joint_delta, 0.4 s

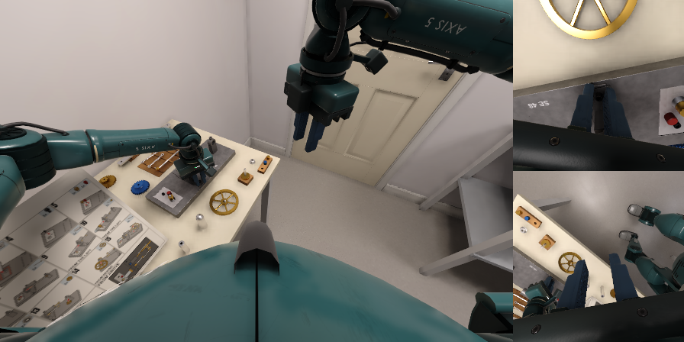R joints 101 33 -83 109 -76 99 -40, 395 -93 343, -1 0 -100, -88 -47 1, 28. L joints 76 32 -104 77 -102 66 -95, 523 199 42, 6 5 -100, -57 82 1, 14. Torso joints 490. Base. Head 0 50. Camera 106 0 593, 64 0 -77, 0 -100 0

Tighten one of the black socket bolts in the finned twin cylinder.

R499500499500499499500500 L487468524445515543998500 B500500500
